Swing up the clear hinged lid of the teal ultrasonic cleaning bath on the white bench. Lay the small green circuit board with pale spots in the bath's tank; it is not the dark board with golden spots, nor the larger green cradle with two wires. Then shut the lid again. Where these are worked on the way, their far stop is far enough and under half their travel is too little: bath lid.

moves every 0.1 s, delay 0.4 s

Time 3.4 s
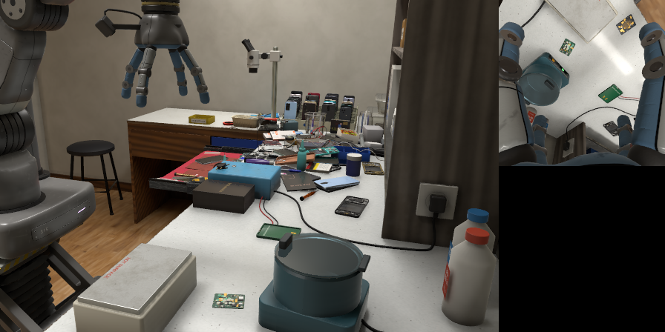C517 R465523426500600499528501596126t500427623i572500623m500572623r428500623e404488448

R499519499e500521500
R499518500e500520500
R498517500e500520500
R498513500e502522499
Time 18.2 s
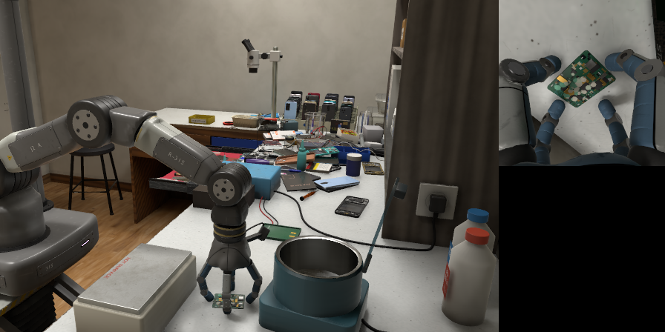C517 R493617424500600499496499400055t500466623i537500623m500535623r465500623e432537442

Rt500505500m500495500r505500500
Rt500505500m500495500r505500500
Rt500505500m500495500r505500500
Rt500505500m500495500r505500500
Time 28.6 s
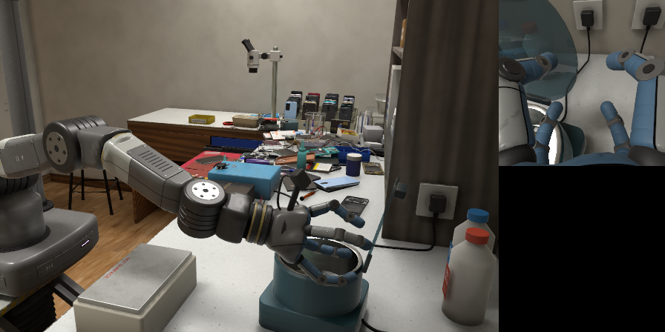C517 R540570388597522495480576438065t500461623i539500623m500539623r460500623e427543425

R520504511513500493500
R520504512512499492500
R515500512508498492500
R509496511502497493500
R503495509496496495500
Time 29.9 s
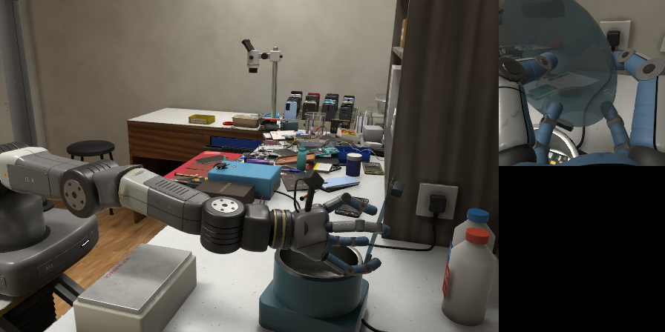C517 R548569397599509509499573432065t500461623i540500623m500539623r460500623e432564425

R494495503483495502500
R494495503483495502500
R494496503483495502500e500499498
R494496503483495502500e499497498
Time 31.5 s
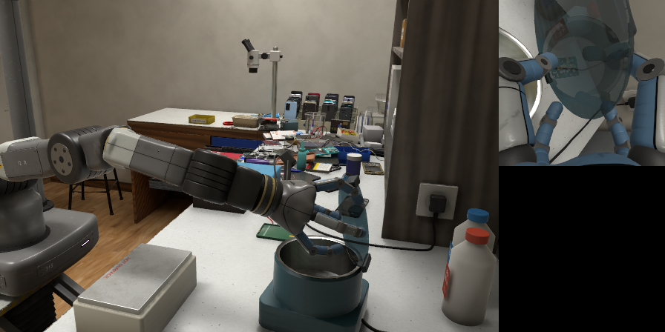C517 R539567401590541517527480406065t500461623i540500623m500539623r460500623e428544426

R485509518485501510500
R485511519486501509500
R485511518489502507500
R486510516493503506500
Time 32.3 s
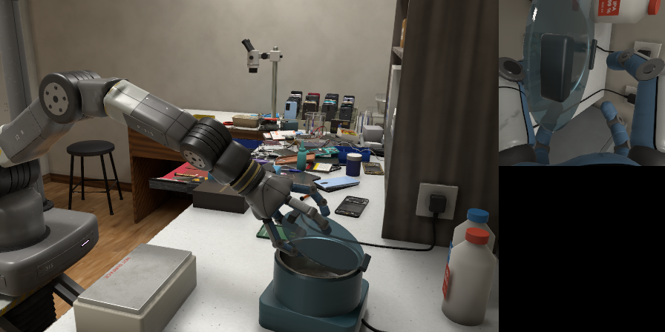C517 R527576413576565494536451421065t500461623i540500623m500539623r460500623e421522441

R494502506501504502500
hold
hold
R495500500
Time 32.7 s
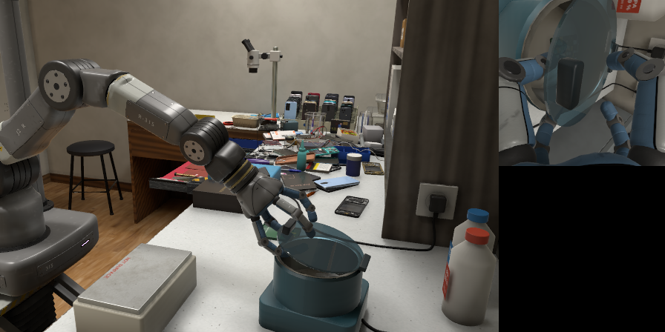C517 R522580418571569486533450420065t500461623i540500623m500539623r460500623e420519445

R492502501
R491502502
R491502502
R491501502r497500500
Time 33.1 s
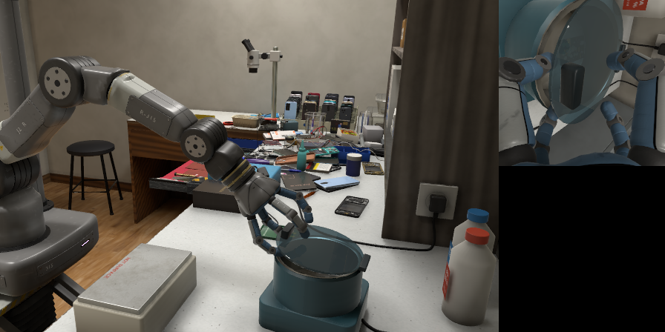C517 R521580419570570485532451419065t500460623i540500623m500539623r460500623e419518446

R491499501
R488495502
R485489503t500494500i506500500m500506500r494500500
R481480505t500482500i518500500m500518500r482500500
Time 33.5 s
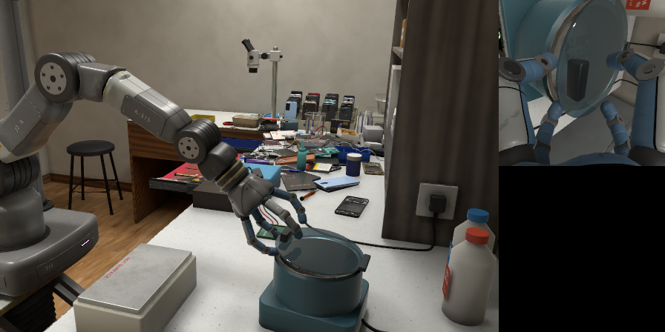C517 R518582420570570485532451419065t500461623i540500623m500539623r461500623e417516446

R480473506500500501500t500471500i529500500m500529500r471500500
R483469505501500505500t500472500i528500500m500528500r472500500
R487469504502500509500
R491469502502501511500
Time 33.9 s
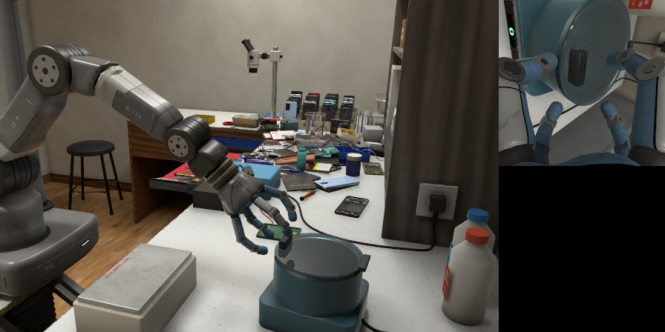C517 R512579421570570485532451419070t500458623i542500623m500542623r458500623e411511448

R492469502503502513500
R492469502503502515500
R492471502502502514500t500501500
R494482501502501509500
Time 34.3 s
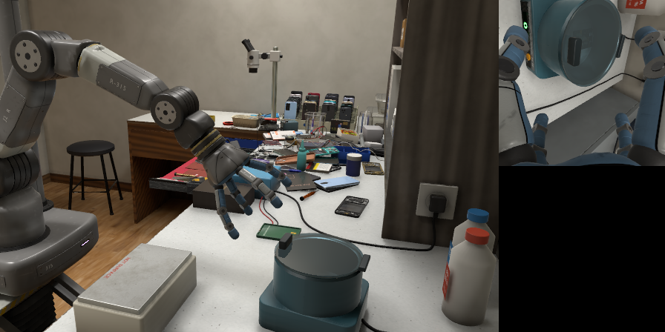C517 R506566423563576486536455418126t500427623i572500623m500572623r428500623e406507450

R497493500501500503500
hold
hold
hold
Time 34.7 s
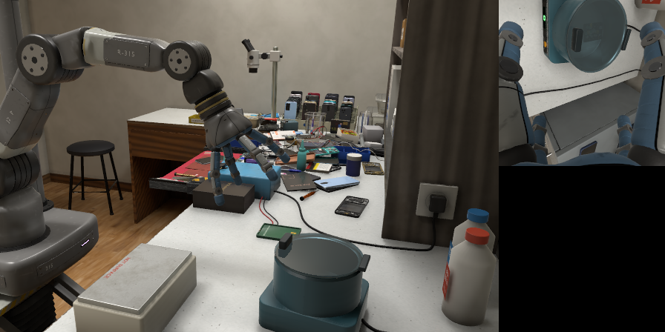C517 R502554424546588487541465415126t500427623i573500623m500573623r427500623e411510449

hold
hold
hold
hold
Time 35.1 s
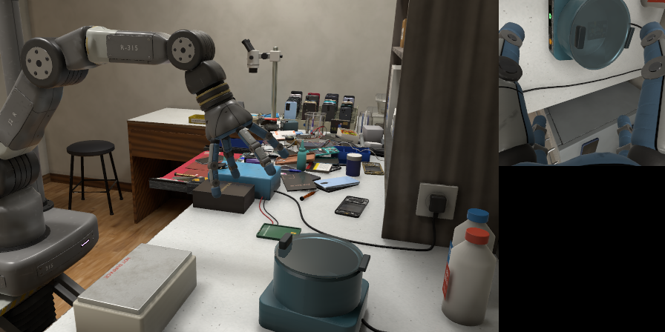C517 R502553424545588487541466415126t500428623i573500623m500573623r427500623e411511449

hold
hold
hold
hold
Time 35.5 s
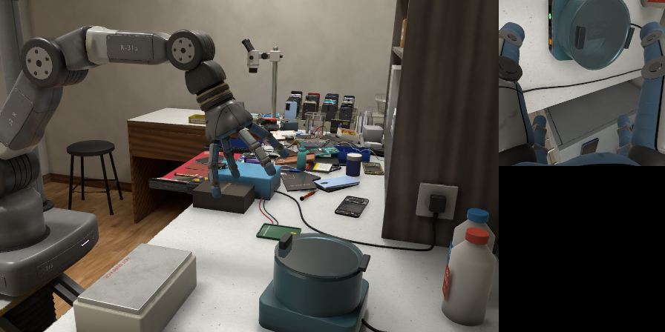C517 R502553424545588487541466415126t500428623i573500623m500573623r427500623e411511449

hold
hold
hold
hold
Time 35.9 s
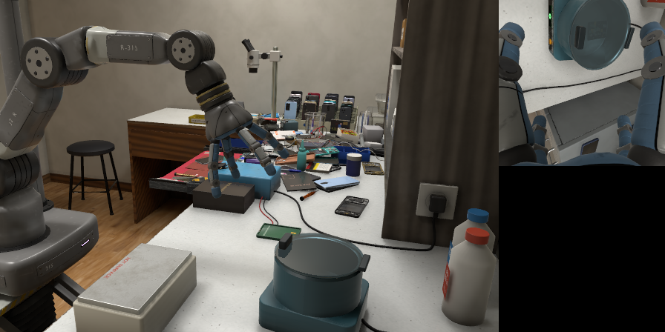C517 R502553424545588487541466415126t500428623i573500623m500573623r427500623e411511449

done
